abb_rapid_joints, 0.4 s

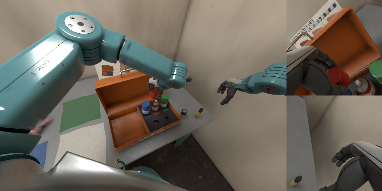R joints 110 59 -111 112 -121 62 -110, 529 -286 1043, 0 0 -100, 99 -12 0, 66, tips 15 6 124, 21 87 126, 4 88 125. L joints 109 3 -114 93 76 -93 135, 491 46 1018, 1 2 -100, -69 -72 -2, 34, tips 15 -22 124, 21 -71 125, 3 -71 125. Torso joints 353. Base. Head 14 49. Camera 129 19 1406, 64 16 -75, 25 -97 0
T_ROB_R: MoveAbsJ [110.0,58.6,-111.3,111.7,-121.4,62.5,-109.6], vmax, fine, tool0;
T_ROB_R: g_MoveTo 66.4;
T_ROB_R: Set_thumb [14.8,5.9,124.3];
T_ROB_R: Set_index [21.5,87.2,125.5];
T_ROB_R: Set_middle [3.9,87.5,125.4];
T_ROB_L: MoveAbsJ [109.5,3.2,-114.1,92.7,76.1,-93.4,134.8], vmax, fine, tool0;
T_ROB_L: g_MoveTo 34.2;
T_ROB_L: Set_thumb [15.4,-21.6,123.9];
T_ROB_L: Set_index [21.4,-70.8,125.2];
T_ROB_L: Set_middle [3.5,-70.9,125.0];
Set_torso [352.6];
Set_base [0.0,0.0,0.0];
Set_head [14.3,48.6];

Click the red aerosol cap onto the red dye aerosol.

T_ROB_R: g_MoveTo 66.8;
T_ROB_R: Set_thumb [14.7,6.1,124.3];
T_ROB_R: Set_index [21.5,86.9,125.5];
T_ROB_R: Set_middle [3.9,87.7,125.5];
T_ROB_L: MoveAbsJ [104.4,-0.5,-116.1,86.4,72.6,-91.2,134.7], vmax, fine, tool0;
T_ROB_L: g_MoveTo 19.7;
T_ROB_L: Set_thumb [18.4,-51.9,113.9];
T_ROB_L: Set_index [20.3,-50.7,119.1];
T_ROB_L: Set_middle [4.2,-61.3,122.0];
Set_base [0.1,-0.2,0.0];
